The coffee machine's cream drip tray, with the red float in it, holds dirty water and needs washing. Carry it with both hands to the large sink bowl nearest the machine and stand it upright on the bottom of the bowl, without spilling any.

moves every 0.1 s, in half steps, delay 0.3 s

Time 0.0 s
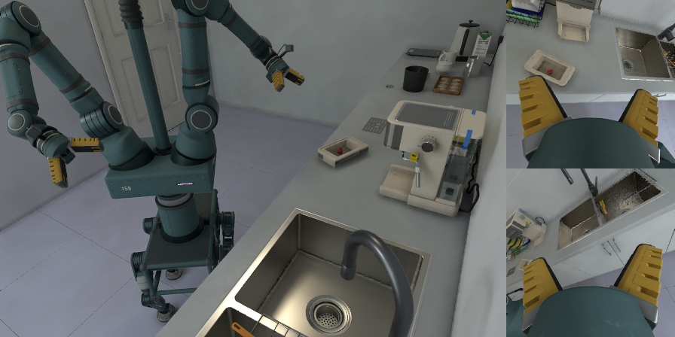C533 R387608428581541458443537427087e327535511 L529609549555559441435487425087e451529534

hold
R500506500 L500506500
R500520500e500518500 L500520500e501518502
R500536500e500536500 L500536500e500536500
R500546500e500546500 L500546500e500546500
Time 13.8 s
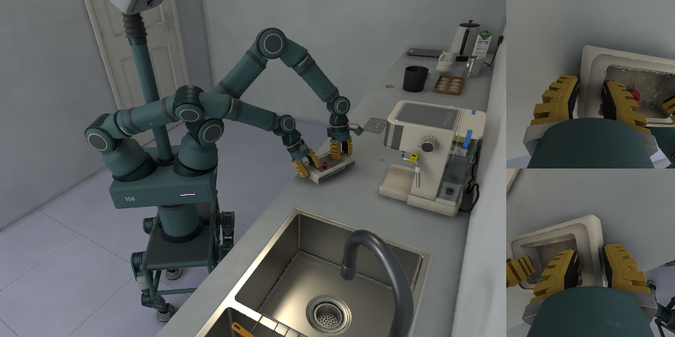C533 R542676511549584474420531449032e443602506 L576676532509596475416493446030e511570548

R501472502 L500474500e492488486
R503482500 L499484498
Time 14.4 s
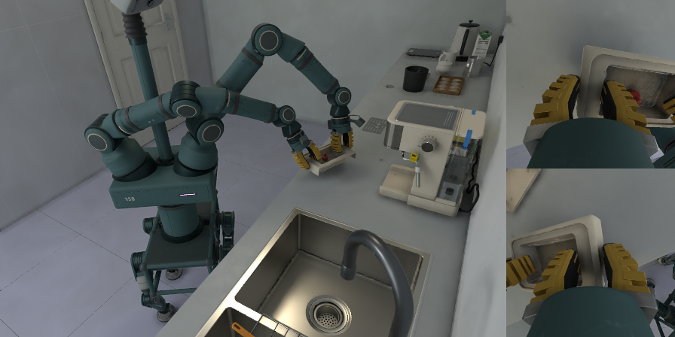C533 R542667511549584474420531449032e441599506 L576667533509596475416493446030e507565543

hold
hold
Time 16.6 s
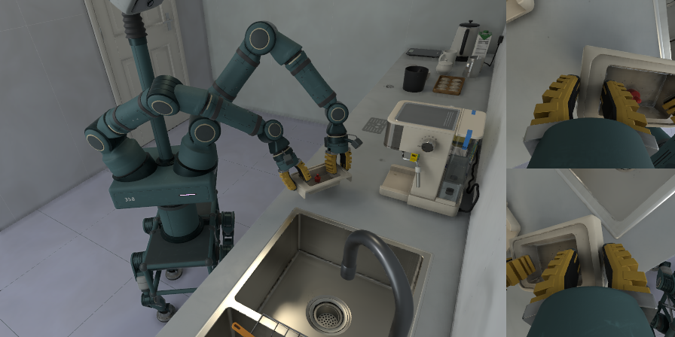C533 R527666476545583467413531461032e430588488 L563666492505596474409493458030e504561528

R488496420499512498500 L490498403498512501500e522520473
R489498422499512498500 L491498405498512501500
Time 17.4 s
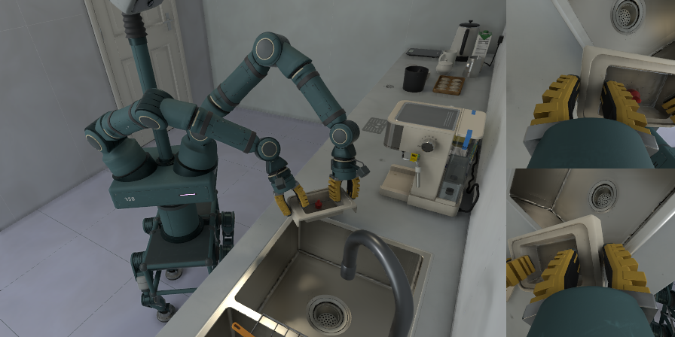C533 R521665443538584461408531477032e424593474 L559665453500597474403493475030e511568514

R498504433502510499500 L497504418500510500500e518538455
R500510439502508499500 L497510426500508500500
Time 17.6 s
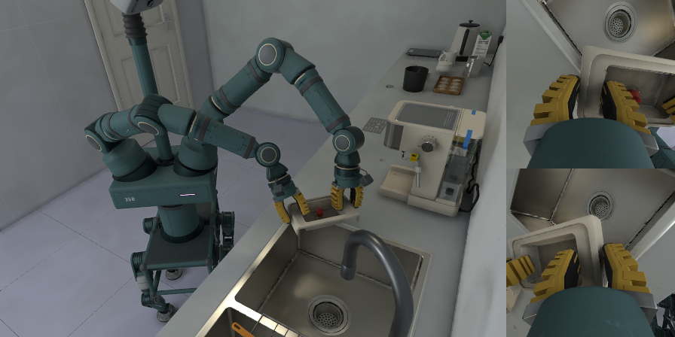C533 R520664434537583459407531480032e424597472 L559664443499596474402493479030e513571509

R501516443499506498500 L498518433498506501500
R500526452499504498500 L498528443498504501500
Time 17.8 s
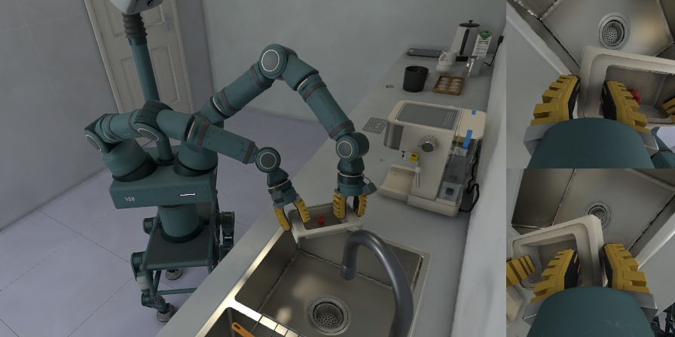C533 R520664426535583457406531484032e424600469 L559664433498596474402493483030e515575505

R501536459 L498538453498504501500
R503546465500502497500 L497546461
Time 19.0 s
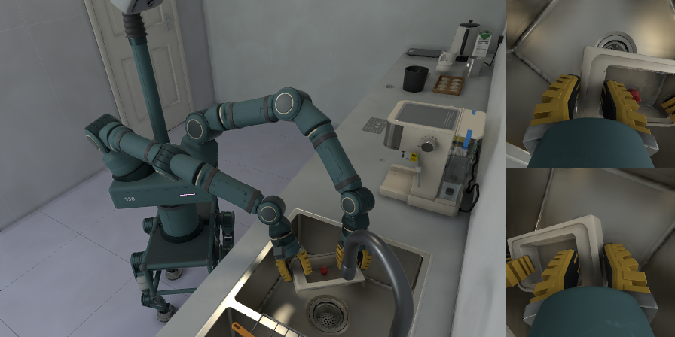C533 R519695408533583456406532490032e430634467 L558695412496596474401493489030e523602486

R501516502 L498518501
R501512502500500500525 L498512501500500503500
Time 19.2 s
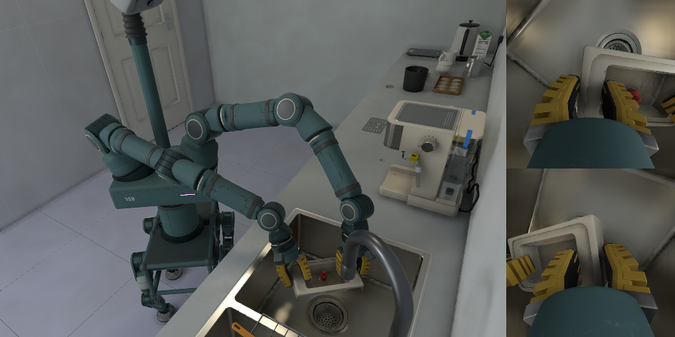C533 R519700408533583456406532489032e431639468 L559700412496596474401492489030e524606485

L500506500
hold
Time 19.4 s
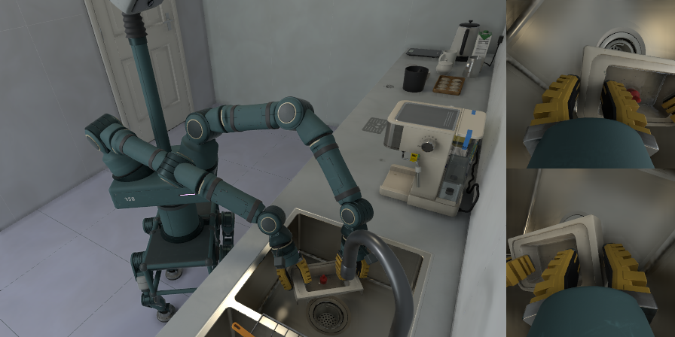C533 R519703408533583456406532490032e432642470 L559703412496596474401493489030e524607484

L500500500
hold
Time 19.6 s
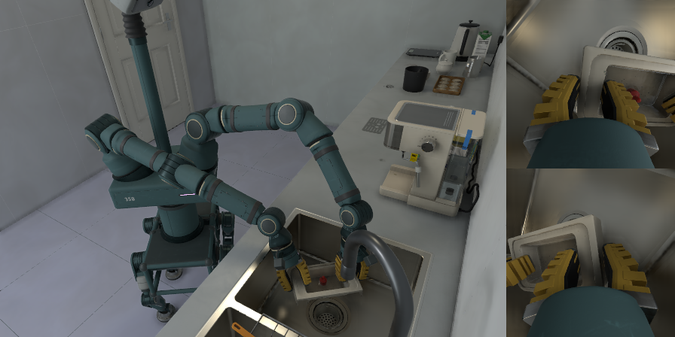C533 R519705408533583456406531490032e432644470 L558705412495596474401492489030e525608484

hold
L500500500
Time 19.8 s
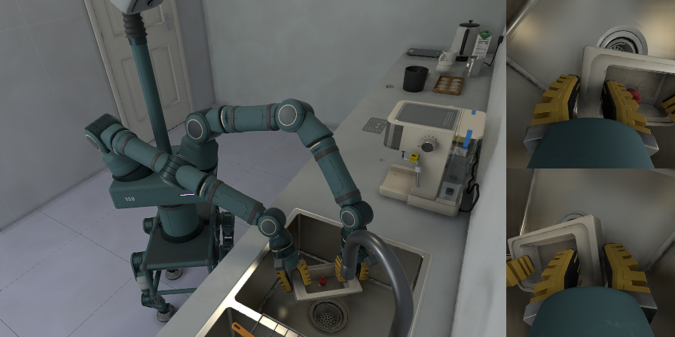C533 R519705408533584456406531490033e432645471 L558705412495596474401492489030e525609484

L500504500
L500510500
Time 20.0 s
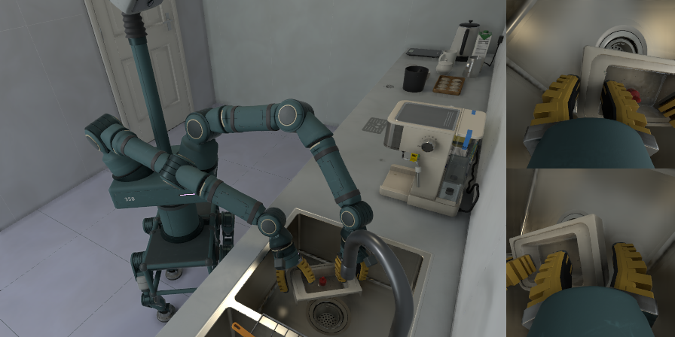C533 R519705408533583456406532490055e432645471 L558705412495596474401492489030e525609484

L500520500
L500528500
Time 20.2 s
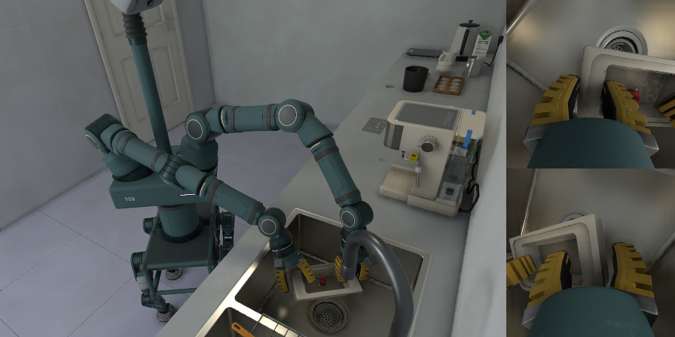C533 R519705408533583456406532490055e432645471 L558705412495596474401492489030e525609484

L500532500
L500536500
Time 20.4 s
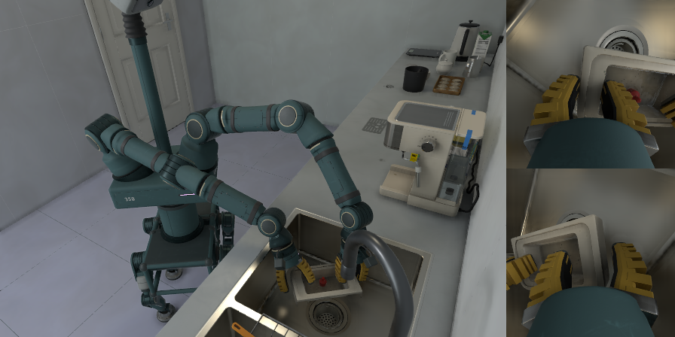C533 R519705408533583456406532490055e432645471 L558706412495596474401492489030e525610484

L498536501
L501530502
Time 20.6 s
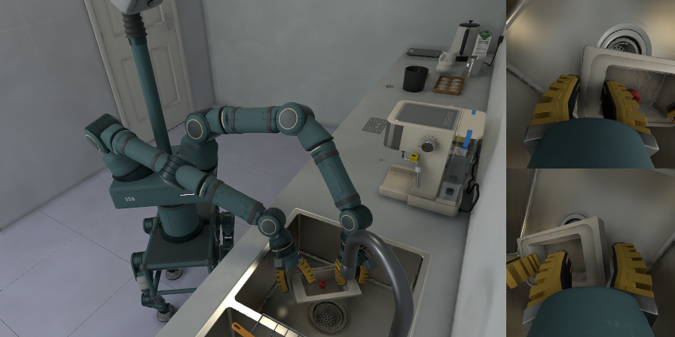C533 R519705408533583456406532490055e432645471 L558709412495596474401492489030e525612483

L501524502
L500516500e505518503
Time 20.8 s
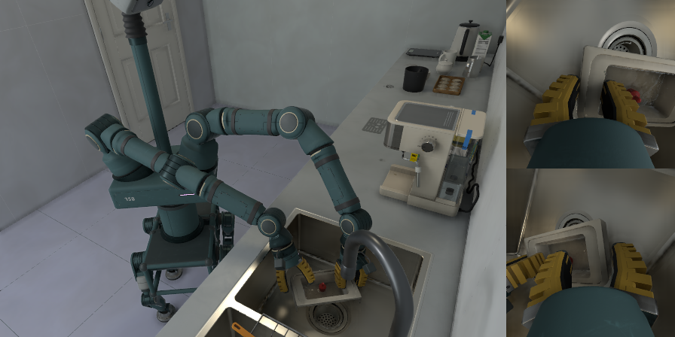C533 R519705408533583456406532490055e432645471 L558713412495596474401491489030e525615482

L498512501
L500508500500498500526
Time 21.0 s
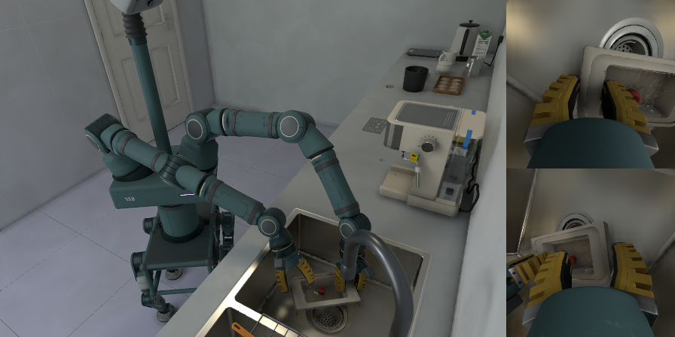C533 R519705408533583456406532490055e432645471 L558717412495596474401492489030e526617481

hold
L499500498
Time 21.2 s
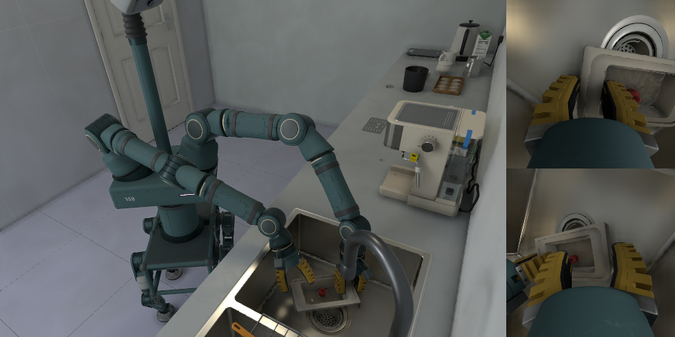C533 R519705408533583456406532490055e432645471 L558719412495596474401492489030e526619482

hold
hold
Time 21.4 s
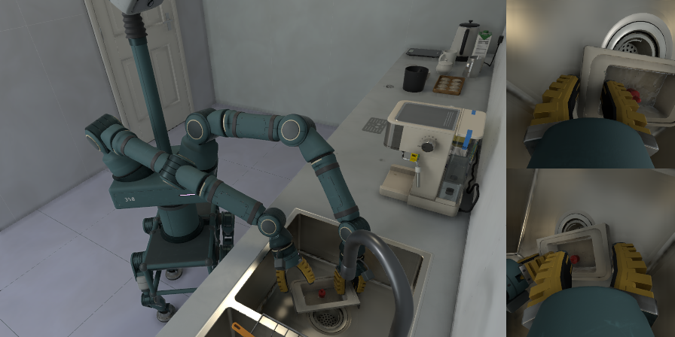C533 R519705408533583456406532490055e432645471 L558720412495596474401492489030e526620482

hold
hold
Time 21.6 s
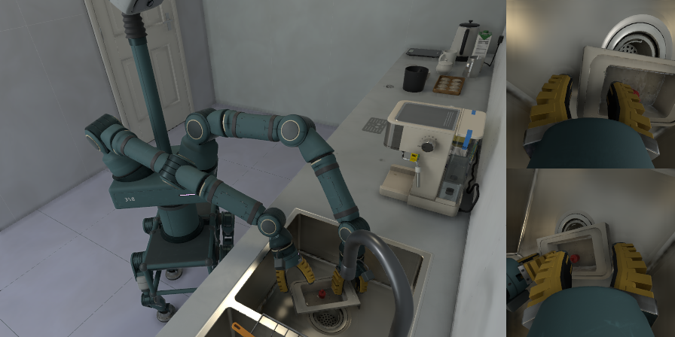C533 R519705408533583456406532490055e432645471 L558720412495596474401492488054e526620481

R500494500 L500492500
R500488500 L500482500500500497500
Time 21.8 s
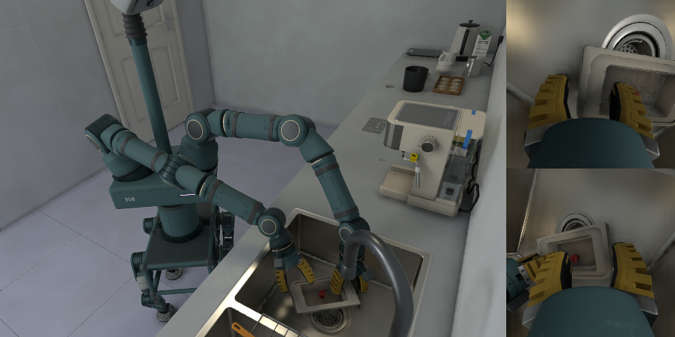C533 R519705408533583456406532490055e432645471 L558720412495596474401492488055e526620482

R500476500 L500466500
R500466500 L500452500
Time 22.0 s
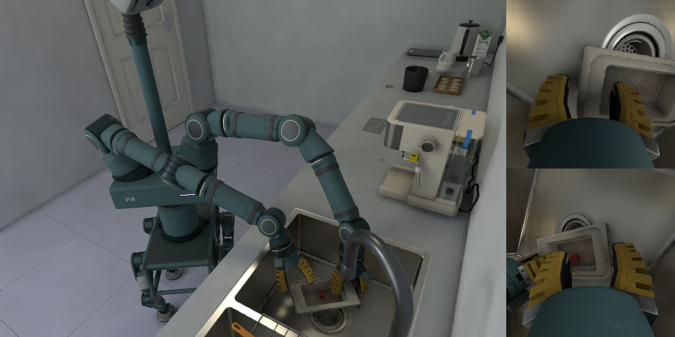C533 R519705408533583456406532490055e432645471 L558720412495596474401492488055e526620482

R500452497 L501434502
R500444500 L501418502
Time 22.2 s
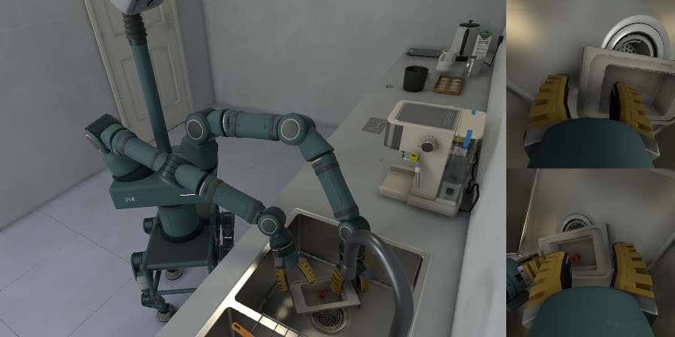C533 R519704408533583456406532490055e432643470 L558718412496596474401492488055e526619482

R500432500 L500404500
R500428500 L500398500e490438523
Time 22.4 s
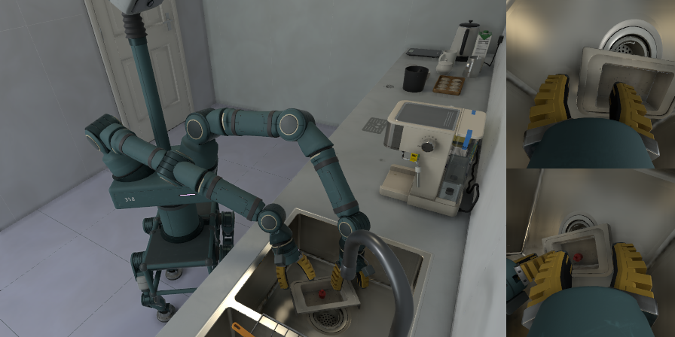C533 R519700408533583456406532489055e431639469 L558713412496596474401493488055e525614482

R500432500 L500402500
R500436500 L500408500
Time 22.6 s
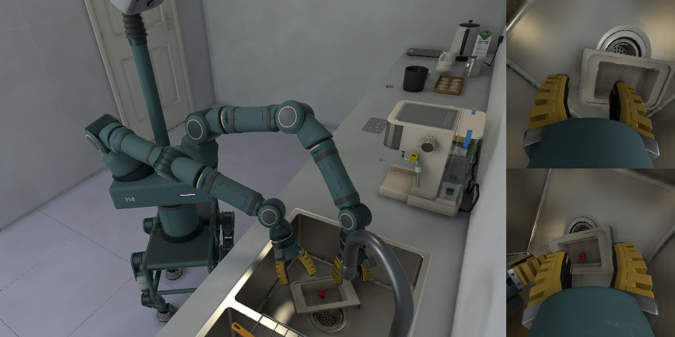C533 R520694408533583456406532489055e430634467 L558705412496596474401493488055e524608484

R500442500 L499416498
R500448500 L499428498
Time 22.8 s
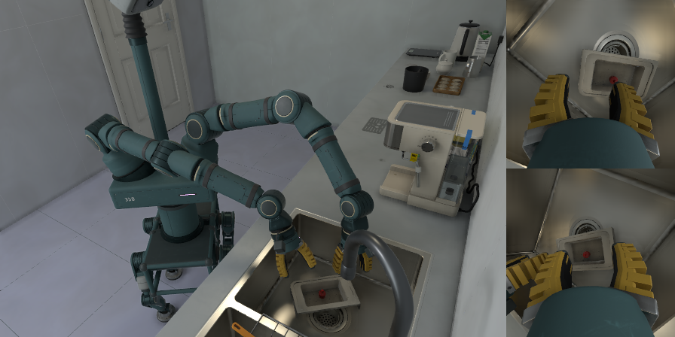C533 R519686408533583455406532490055e429628466 L558693412497596474401493488055e523601486

R500460500e499474506 L500446500
R500472500 L500462500
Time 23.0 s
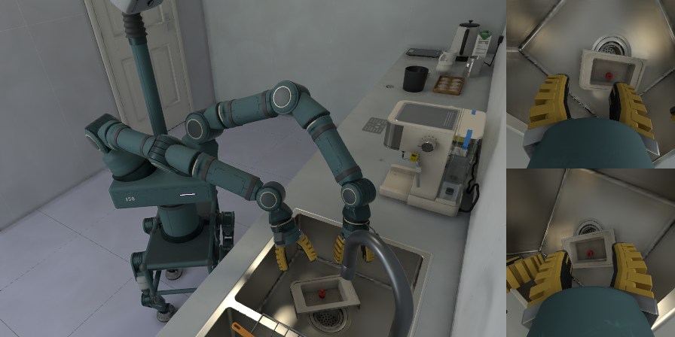C533 R519680408533583456406532489055e429623466 L559684412496596474401493488055e521595488

L500480500
R500496500 L500494500
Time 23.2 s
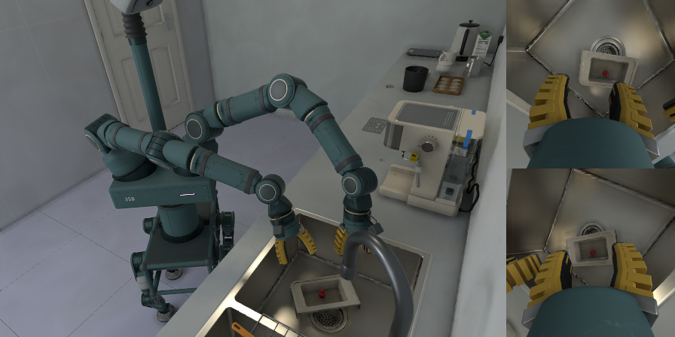C533 R519674408533583456406532490055e428620466 L558676412496596474401493488055e520591489

hold
hold
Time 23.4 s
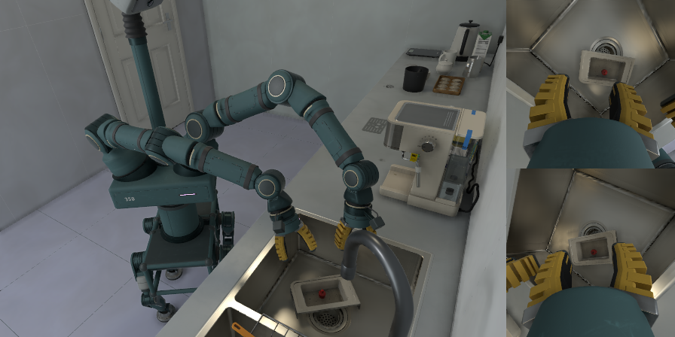C533 R519671408533583456406532490055e428618466 L558671412496596474401493488055e519589490

L500500500
hold
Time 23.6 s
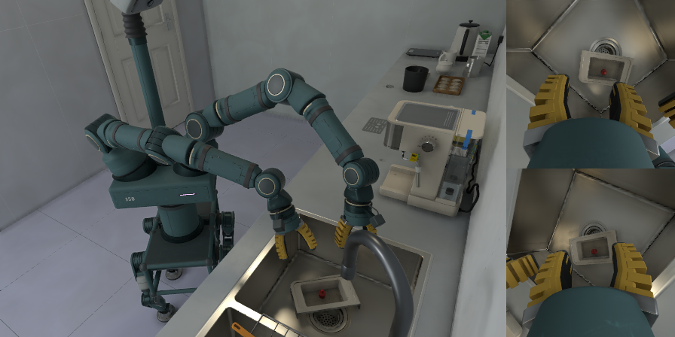C533 R519670408533583456406532490055e428618466 L558670412496596474401493488055e519588490

hold
hold
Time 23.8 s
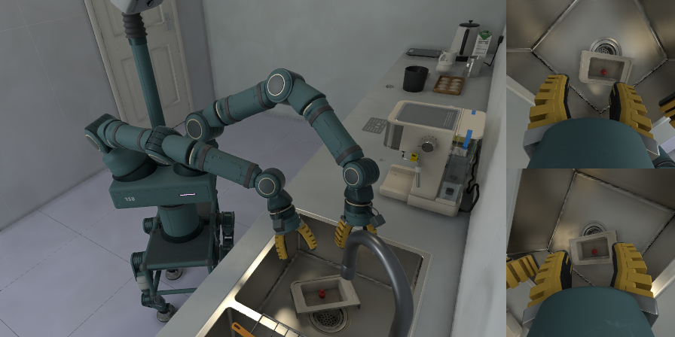C533 R519670408533583456406532490055e428618466 L558670412496596474401493488055e519588490

hold
hold
